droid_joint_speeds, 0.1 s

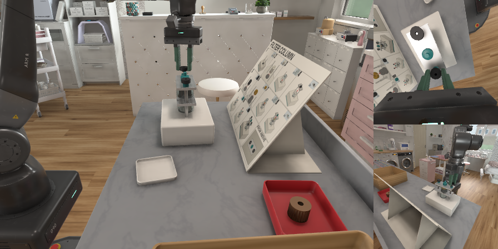R joints -38 30 61 0 89 -38, 516 280 205, 0 0 -100, -97 23 0, 27. Torso joints 360. Base. Camera 547 -520 413, -3 88 -47, 100 2 -2

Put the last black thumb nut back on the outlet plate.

[0.01, 0.02, 0.01, 0.00, -0.02, -0.01, 1.00, 0.000, 0.000, 0.000, 0.00]
